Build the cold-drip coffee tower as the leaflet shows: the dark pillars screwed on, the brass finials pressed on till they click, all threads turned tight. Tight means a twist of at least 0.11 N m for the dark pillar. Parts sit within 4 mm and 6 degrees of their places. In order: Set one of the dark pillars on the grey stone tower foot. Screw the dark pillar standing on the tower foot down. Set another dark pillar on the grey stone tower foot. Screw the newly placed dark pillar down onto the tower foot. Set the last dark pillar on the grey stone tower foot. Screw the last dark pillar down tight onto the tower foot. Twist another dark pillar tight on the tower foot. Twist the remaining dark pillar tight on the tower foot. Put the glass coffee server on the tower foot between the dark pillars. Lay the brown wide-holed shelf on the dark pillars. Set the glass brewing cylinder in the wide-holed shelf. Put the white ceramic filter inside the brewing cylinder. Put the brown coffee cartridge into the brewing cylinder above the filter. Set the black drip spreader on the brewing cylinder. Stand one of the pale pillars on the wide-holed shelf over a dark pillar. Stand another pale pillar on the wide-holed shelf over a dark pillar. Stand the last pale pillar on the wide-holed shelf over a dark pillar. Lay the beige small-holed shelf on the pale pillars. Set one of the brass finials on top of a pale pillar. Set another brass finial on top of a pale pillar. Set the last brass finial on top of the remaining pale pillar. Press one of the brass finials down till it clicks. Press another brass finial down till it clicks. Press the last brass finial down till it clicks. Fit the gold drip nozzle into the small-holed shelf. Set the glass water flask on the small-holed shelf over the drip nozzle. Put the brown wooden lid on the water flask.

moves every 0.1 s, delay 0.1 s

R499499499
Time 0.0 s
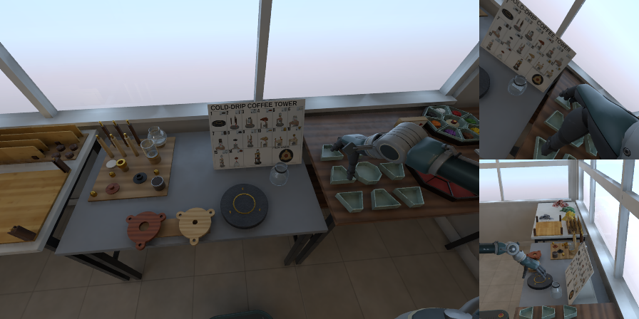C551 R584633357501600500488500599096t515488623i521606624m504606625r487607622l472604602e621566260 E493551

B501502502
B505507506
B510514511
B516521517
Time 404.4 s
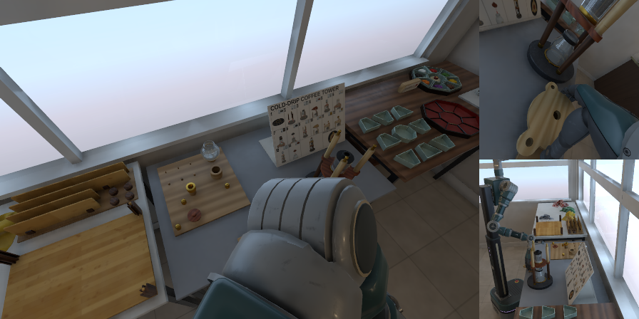C553 R558701331501600501593498537096t515479619i521613620m504609624r488609621l472603603e562622248 E439553

Rt500505502i500496502m500499500r500496501l501500500
Rt500517505i500491503m500498499l500501499
Rt500526507i499487504m500496500
Rt500529506i499483505m500492501
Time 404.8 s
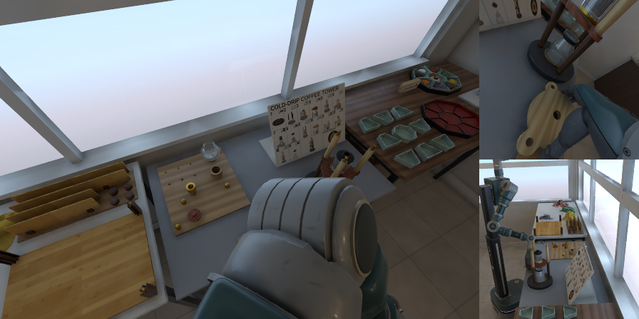C553 R558700331501600501593498537096t515482620i521613621m504609624r488605622l472602604e562622248 E439553

Rt500526505i499481506m500489502r500495501
R500500500500500499500
hold
R500501499t499525504
R500498499
R500490500e512494505
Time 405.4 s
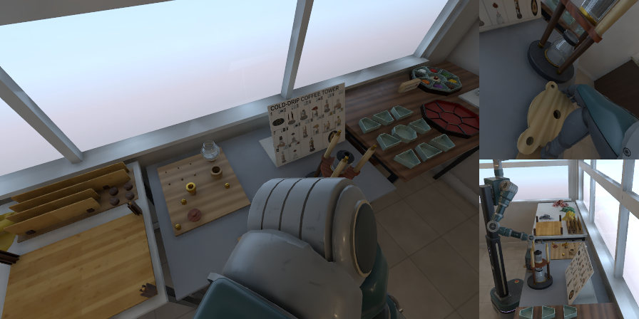C553 R558700331501600501593498537096t515483621i521613621m504609624r487605622l473600605e562622248 E439553

R501479501500498499500e525486509
R500463501500494499500t498523504i499480506m500488502r502495501e531478506
R500452500500491500500e529475499
R499445501500489500500e528473497
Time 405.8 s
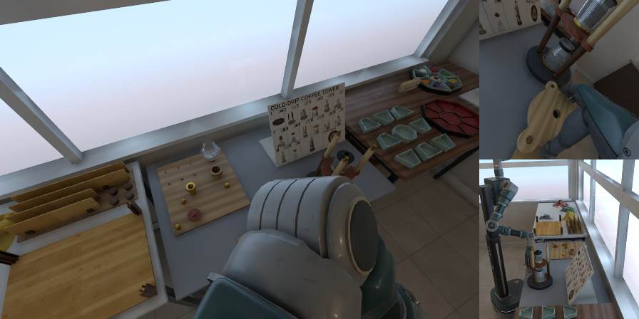C553 R558692331502600501592498540096t516484622i521614620m504610624r487605622l473600605e570616249 E439553

R500443503500487500500t497522504e527472498
R500443505500486500500e527469501
R500443506500485500500e527467503
R501443509500484500500e526465506
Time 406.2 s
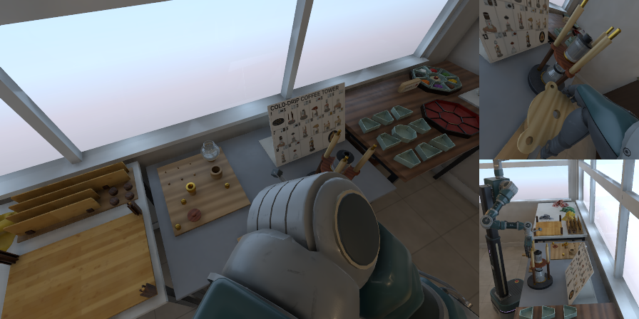C553 R558668332502600501583498556096t515484621i521613621m504610624r487605622l473600605e581604248 E439553

R502444511499484500500e522467505
R503445514500484500500e511479499
R505447517500484500500e502494495
R509449520500484500500t497522504i500480506r502494501e498503498
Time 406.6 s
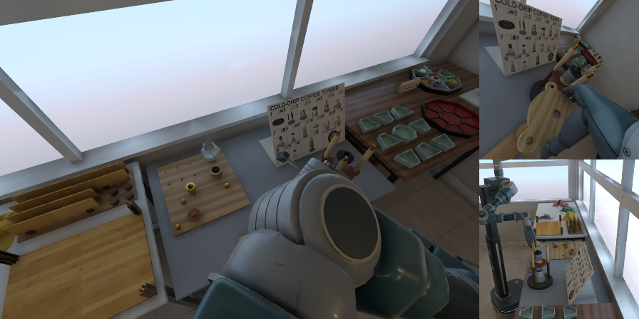C553 R559645336502600501568498574096t515484621i521613621m504610624r487605622l473600605e590592249 E439553

R513452524500484500500e498507505
R518456528500484500500e498511513
R524461532500484500500e497515520
R530468533501484500500e494518525
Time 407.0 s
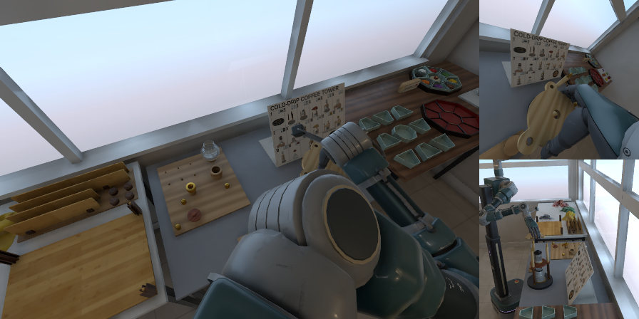C553 R565624346501600500549499587096t514483621i522613621m505610624r488605621l473600605e589594251 E439553

R536475533501485500500t497521503i498480505e492520528
R541484531501486499500e490520530
R544494526501487499500e487521529
R542509518501488499500e489516518
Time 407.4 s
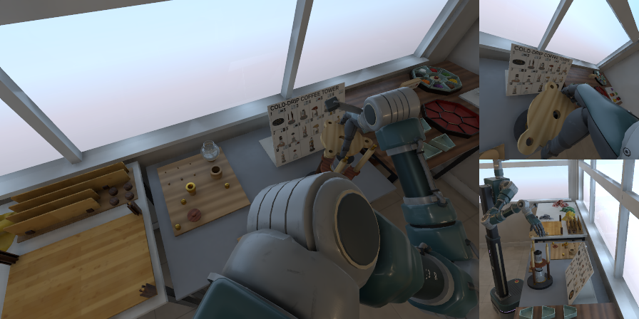C553 R582613362501600501526499597096t514484621i521613621m505610624r488605621l473600604e584604265 E439553

R535520510500491499500e494508506
R520523503500495499500t498519503m499488501r502493502
R506520499
R499511498
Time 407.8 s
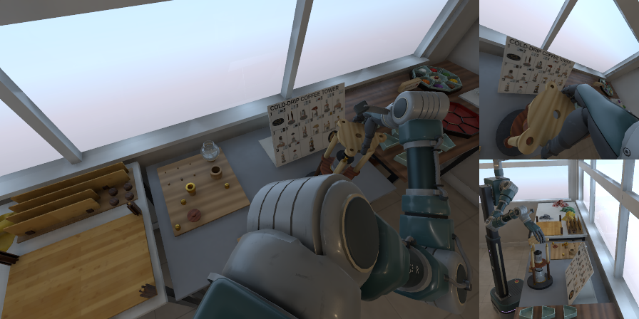C553 R595621366501600501515499599096t515484621i521613620m505610624r488605622l473600604e582607265 E439553

R498503499
hold
hold
hold
Rt497518503i499479506m499488502r502494501
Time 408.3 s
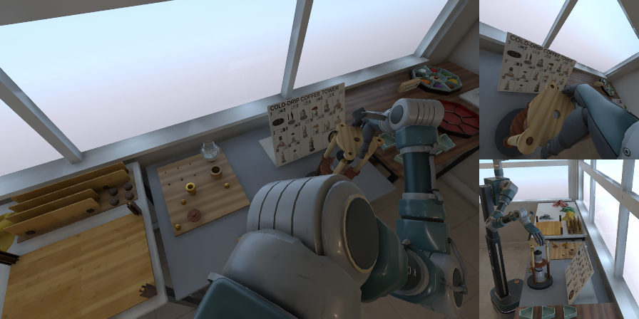C553 R595623365501600501515499599096t515484621i521613620m504610624r488605622l472601604e582607265 E439553

hold
hold
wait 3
R498500500
R498501500499501501500
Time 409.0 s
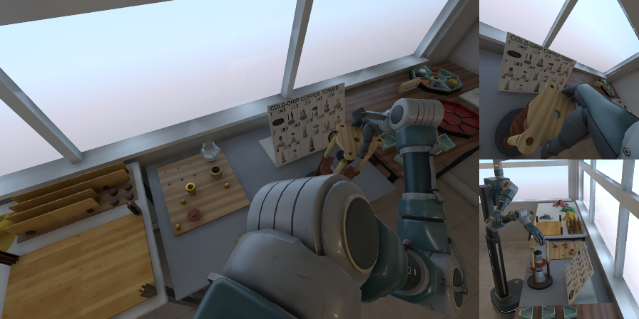C553 R595623365501600501515499599096t515484621i521613621m504610624r488605622l472601604e582607265 E439553

R498502500498501502500
R498502500498501502500
R498503500498501501500
R498503499
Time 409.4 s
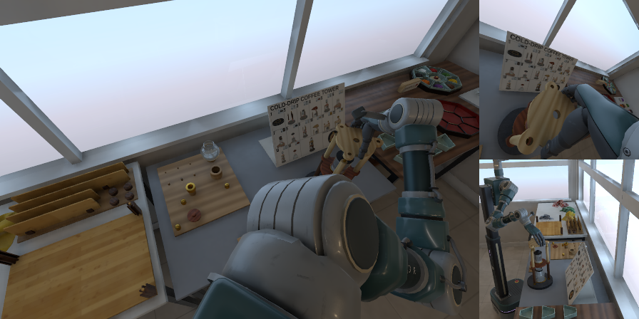C553 R595624366499600499517501599096t515484621i521613621m504609624r488605622l472601604e582607266 E439553

R498503499
R499504499
R499504500t498518503i499478506m499488502
R499504500
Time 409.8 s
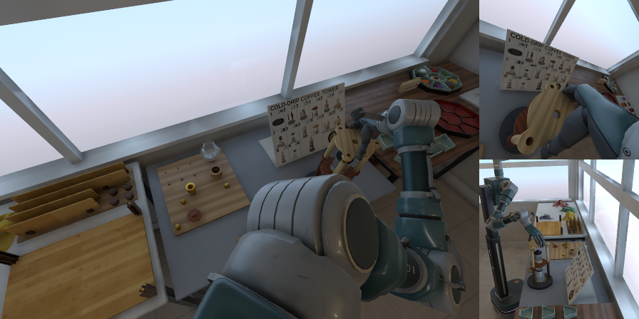C553 R595626365499600498517502598096t515484621i521613621m504609624r488605622l472601604e581608266 E439553

R498504500
R498505499
R498505499
R499504499
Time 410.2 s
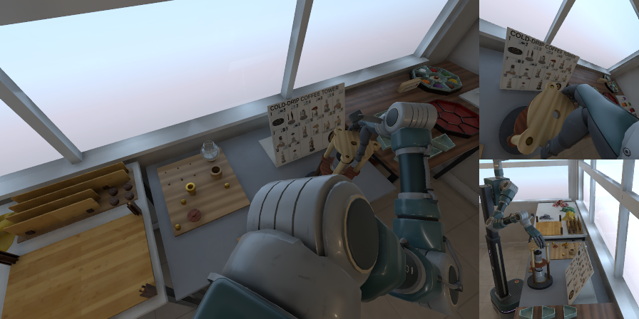C553 R595628366499600498517502598096t515484621i521613621m504609624r488605622l472601604e581608265 E439553

R499504500
R498504500
R498504499
R498503499
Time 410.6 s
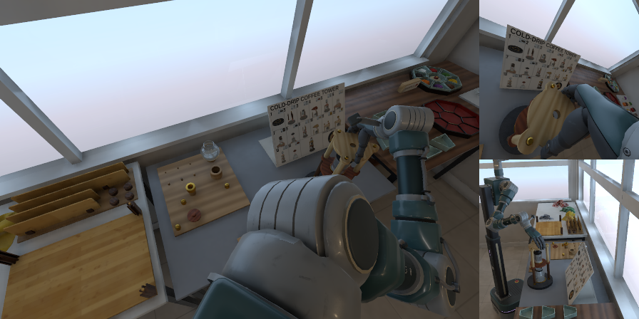C553 R595631366499600498517502598096t515484621i521613621m504609624r488605622l472602604e580609265 E439553

R498503499
hold
R499499500500500500500
hold
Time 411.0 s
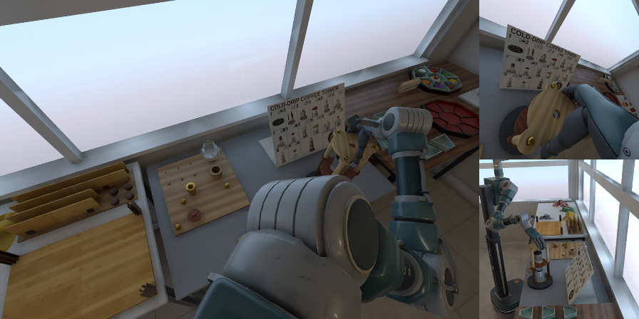C553 R595631366499600498517502598096t515483621i521613621m504609624r488605622l472602604e580609265 E439553

hold
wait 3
R498500499t498511502i499486504m500493501r501496501l500501500
Rt500502501i500498501m500499500r500499500
Rt500499500i500501500m500501500r500501500
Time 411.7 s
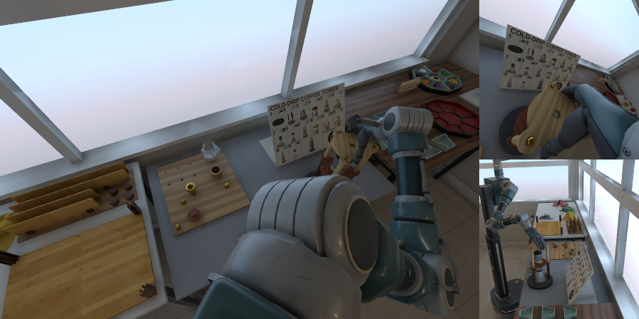C553 R595631366499600498517502598096t515483621i521613620m504610624r488605622l472602604e580609265 E439553

Rt500499500i500502499m500502499r500502500l500501499
Rt500501500i500502498m500503498r500503499l500502499
Rt500499500i500502498m500503498r500503499
Rt500495498i500507495m500506496r500508496l500509494
Rt499492494i500508494m500507495r500510494
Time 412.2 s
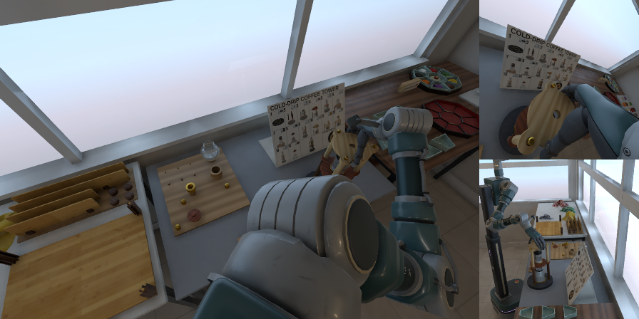C553 R595631366499600498517502598096t515480620i522615619m504612622r487607621l472604602e580609265 E439553

Rt499495496i499505496m500504497
Rt500497497i499500500m500501499l500505496
Rt500501500i500496503
Ri500495504
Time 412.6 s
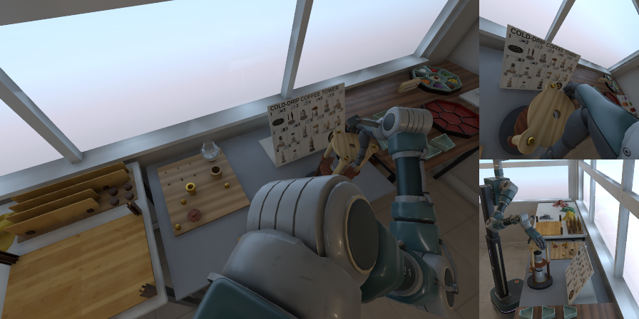C553 R595631366499600498517502598096t514475616i521622614m504618619r487617615l472611598e580609265 E439553

R499496500
R499488500t500501500
R499480499
R499477499i500499500
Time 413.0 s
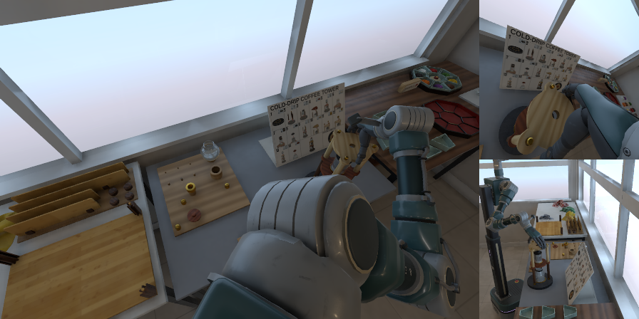C553 R595629366499600498517502598096t515476617i521617618m504618619r487617615l472613596e580609265 E439553

R498481499
R498489500
hold
hold
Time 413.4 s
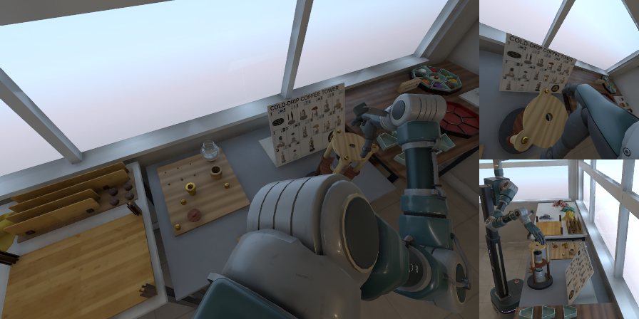C553 R595622366499600498517502598096t515477617i521616618m504618619r487617615l472613596e583606267 E439553

hold
Rt500501501i500499501m500499501
Rt500503503i501496503m501497502r500485504l500497502
Rt501507505i502493505m502493504r500446496l501472510
Rt500509505i502491505m502491505r502428471l505437498
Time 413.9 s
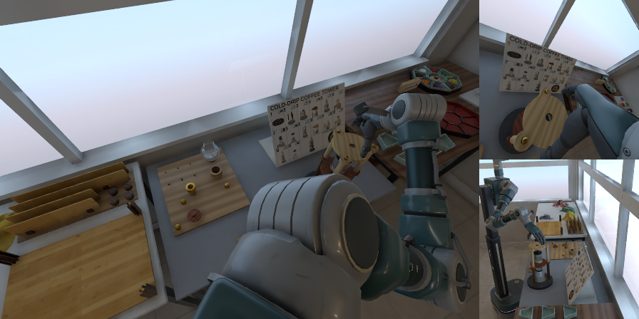C553 R595622366499600498517502598096t515480619i522613620m505615621r487598619l473606601e583606267 E439553

Rt500508504i502493504m501492505r503442453l507431468
Rm501495503r502474459l505456454
Rr501494476l502486466
Rl500499489
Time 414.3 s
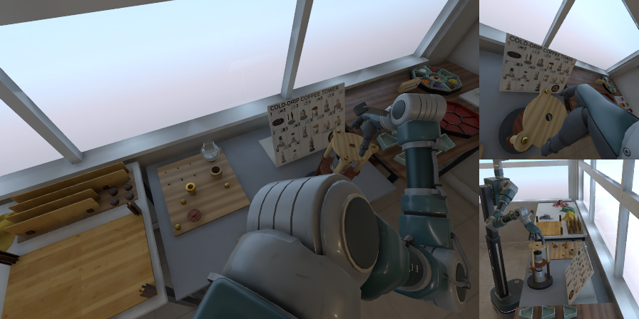C553 R595622366499600498517502598096t515488623i524606624m506607625r490540573l479538568e583606267 E439553

Rr500500495l501500498
Rl501500498
hold
R497496499t500510502i500492502m500495500l500501498
R493489498t500516502i500486502m500489500
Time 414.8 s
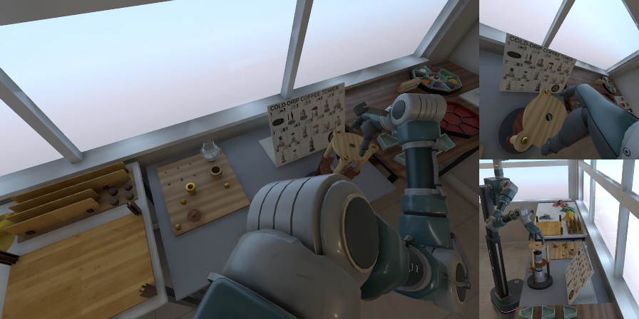C553 R595622366499600498517502598096t515488623i524606624m507607626r490540566l479538561e583606267 E439553

R483486496500499500500t500516501i500486501m500489500l500501499
R468491491500497500500t500511500i500490500m500489500
R455499488500495500500t500509500i500492499m500488500
R448507486500495500500t500512500i500490500m500488500
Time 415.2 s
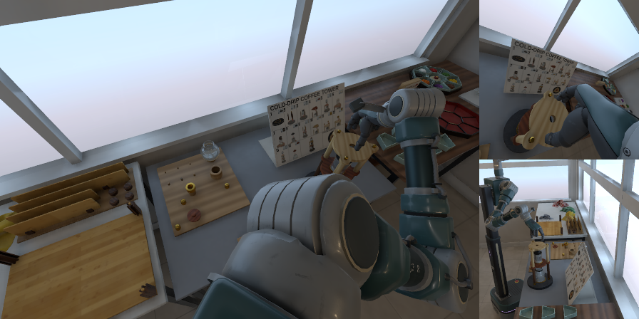C553 R588618364499600498515502599073t515505625i524591626m506595626r490540566l479539560e583606266 E439553

R447514486500495500500t500514500i500490500m500488500
R448517486500494500500i500488500m500488500
R449519486500493500500t500499500i500499500m500498500
R449520486500493500500t501507499i500495499m500495499r500500499l500500499
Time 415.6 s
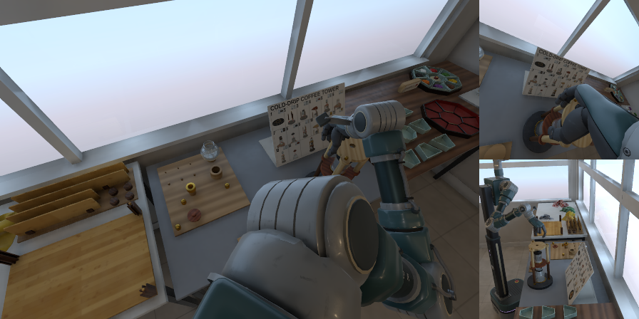C553 R567623358500600499508501600046t515519625i524579626m506580626r490540566l479539560e578611261 E439553

R449521486500494500500t500502500i500496500m500496500r501500500l501500500
R449522487500494500500t500505499i500495499m500496499l500500499
R449523486500493500500t501513497i499491499m500492498r500501498l500500498
R450523486500493500500t500501500i500499500m500499500r499500500l500500501
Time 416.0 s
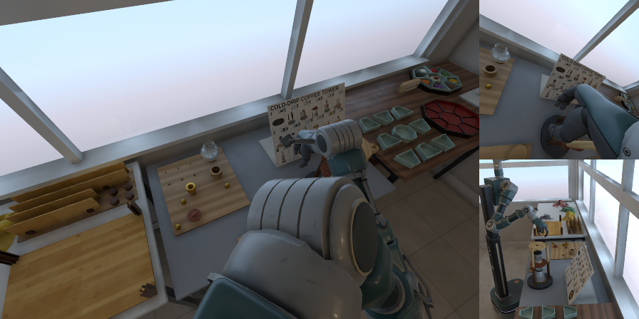C553 R546632353500600499498501600037t515522624i524573625m506574625r490540566l479539559e570618257 E439553

R450523487501493500500t500507499i500496500m500496500r499500499l500500499e486509493
R450523487501493500500t499492502i500503501m500502502r500500501l500500501e502498499
R451524487500493500500m500501501r500500501e515490507
R452524487500492500500i500503500e518489516
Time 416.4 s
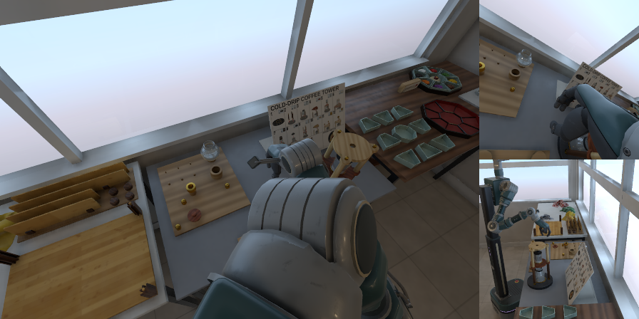C553 R523643347501600500487500599030t515526624i523570625m506571625r490540565l478539559e568619255 E439553

R452525486500492501500e516491523
R451525486500493501500e506499524
R451525486500493500500l501500500e490510517
R450525486500493500500e477517510
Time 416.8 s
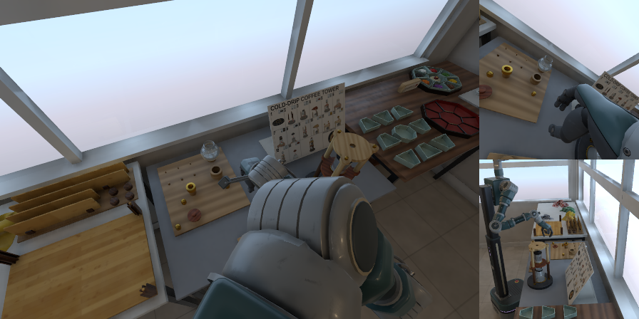C553 R505652342500600500477500597036t515521625i523572625m506573626r490540566l478539559e571618262 E439553

R450525485500493500500e477517511
R451525486500493500500e481514517
R452525487501493500500e479514517
R452526487501493500500
